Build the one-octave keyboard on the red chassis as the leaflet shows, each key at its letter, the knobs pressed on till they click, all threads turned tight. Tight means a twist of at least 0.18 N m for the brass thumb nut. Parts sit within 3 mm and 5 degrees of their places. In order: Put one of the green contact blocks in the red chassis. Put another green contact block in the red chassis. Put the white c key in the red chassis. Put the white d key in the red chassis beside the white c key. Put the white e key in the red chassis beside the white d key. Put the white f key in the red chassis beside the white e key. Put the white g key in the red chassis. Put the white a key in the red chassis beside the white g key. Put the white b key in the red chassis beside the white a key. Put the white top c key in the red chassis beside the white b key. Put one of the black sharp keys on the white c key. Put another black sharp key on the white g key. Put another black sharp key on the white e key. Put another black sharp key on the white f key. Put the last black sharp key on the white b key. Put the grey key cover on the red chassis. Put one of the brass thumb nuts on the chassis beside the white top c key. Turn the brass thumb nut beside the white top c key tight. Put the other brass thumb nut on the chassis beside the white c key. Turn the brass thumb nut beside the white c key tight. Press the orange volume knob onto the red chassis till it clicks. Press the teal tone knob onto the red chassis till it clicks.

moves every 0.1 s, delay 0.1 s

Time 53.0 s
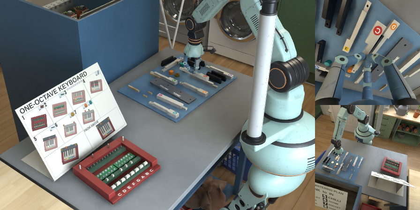C536 R541766678501600500437500422002t500485646i506502646m495502646e578640628

B484528537
B485527536
B488522530
B492516521
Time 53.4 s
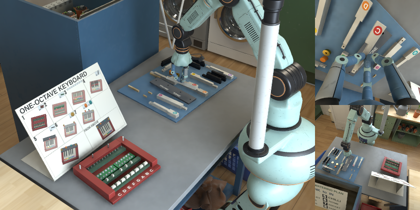C536 R525765655501600500446501416002t500485646i506502646m495502646e568640611

B496507509
hold
hold
hold
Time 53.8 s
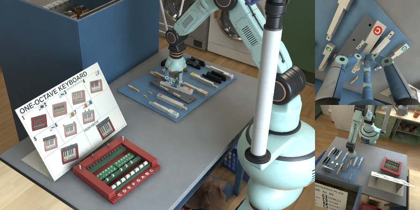C536 R522765650501600500448500415002t500485646i506502646m495502646e567640608

hold
hold
hold
hold
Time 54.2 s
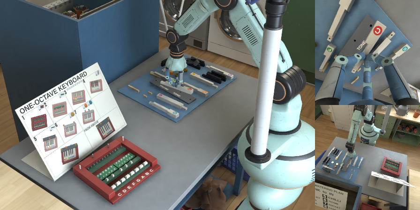C536 R522766650501600500448500415002t500485646i506502646m495502646e567640609

R498496497
R496493491
R490493479500501500500
R483495467
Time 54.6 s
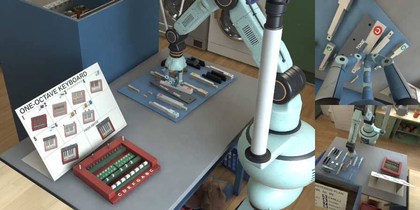C536 R521764647501600500448500415002t500485646i506502646m495502646e567638606

R477497456500502499500
R474499449
R473500447500502500500
R472500446500502500500
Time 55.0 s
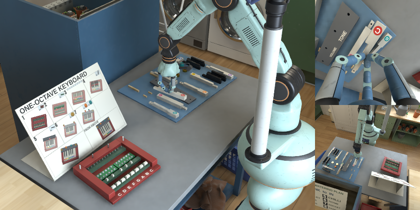C536 R511763628502600501446501416002t500485646i506502646m495502646e561636595

R472500447500502500500
R472500447499502500500
R472500447499502500500
R472500447500502500500
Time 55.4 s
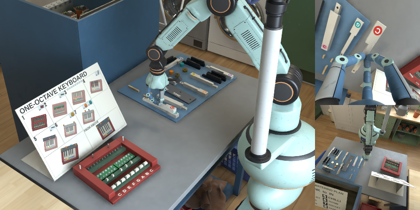C536 R499762605502600501443502418002t500485646i506502646m495502646e555637584

R472500446500502500500
R472500446499502500500
R473500447499502500500
R473499448500502500500
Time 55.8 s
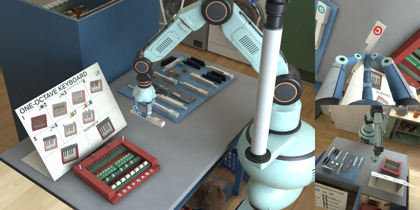C536 R486763581503600501440503420002t500485646i506502646m495502646e548641573

R472500446500502500500
R472500446499502500500
R472500446499502501500
R472500447500503501500
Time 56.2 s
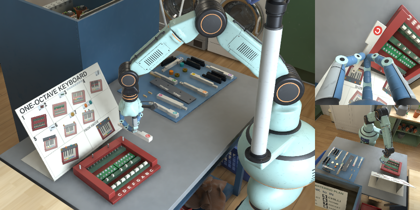C536 R474762558504600502438504422002t500485646i506502646m495502646e541648561

R472500446
R472500447500502500500
R472500446500502500500
R472501447499502500500
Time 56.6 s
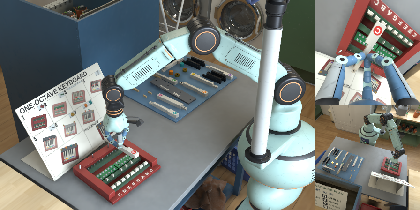C536 R462762535504600503435504424002t500485646i505502646m495502646e534660549

R474503450499502500500
R477506457
R484512468500501501500
R490517482
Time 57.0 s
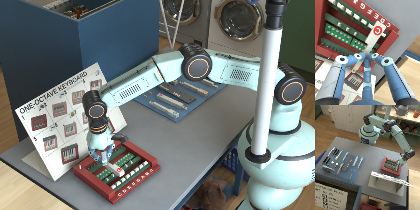C536 R452764515505600502433505425002t500485646i505502646m495502646e529679538

R495515492
R498509498
hold
R500501501
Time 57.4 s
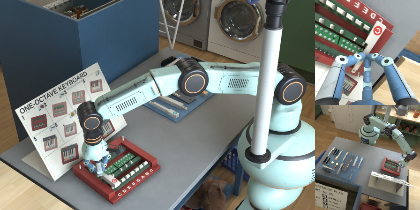C536 R450770511504600502433504426002t500485646i505502646m495502646e528684537

hold
hold
R499501500
R499503499
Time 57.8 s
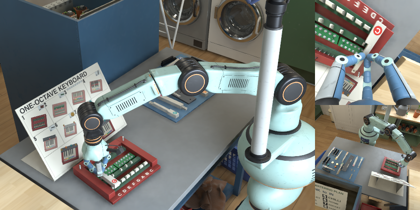C536 R450770512504600502433504426002t500485646i505502646m495502646e527684537

R500503500
R500503500500500499500
R500505500
R500507500
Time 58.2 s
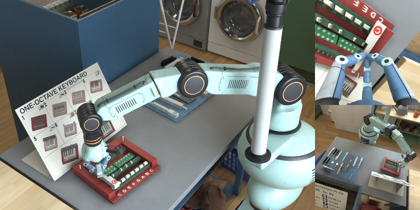C536 R450772511505600502433505426002t500485646i505502646m495502646e527686537

R500507500
R500507500
R500506500
R500504500
